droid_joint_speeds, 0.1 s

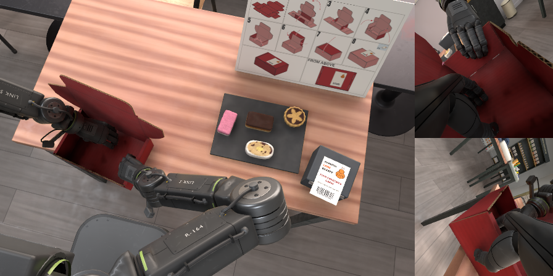R joints 80 51 -135 125 -6 -24 43, 347 -109 835, 35 2 -94, 6 100 4, 11, tips 14 32 102, 17 56 104, 3 55 104, -10 54 101, -23 55 92. L joints 91 18 -143 96 -14 5 90, 408 19 815, 0 -1 -100, 1 100 -1, 37, tips 12 -15 104, 18 -65 105, 3 -65 105, -10 -66 102, -23 -68 92. Torso joints 782. Base. Camera 194 -362 1812, 29 8 -95, 23 -97 -1

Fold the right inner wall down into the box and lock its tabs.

[-0.04, 0.07, 0.06, -0.01, 0.20, 0.06, -0.27, 1.00, 0.001, 0.015, -0.010, 0.000, -0.012, -0.001, 0.004, -0.010, -0.001, -0.001, -0.012, -0.003, 0.000, 0.000, 0.000, -0.01, 0.00, 0.00, -0.02, 0.00, 0.01, 0.00, 0.52, 0.000, 0.000, 0.000, 0.000, 0.000, 0.000, 0.000, 0.000, 0.000, 0.000, 0.000, 0.000, 0.000, 0.000, 0.000, 0.004, 0.000, 0.000, 0.00]
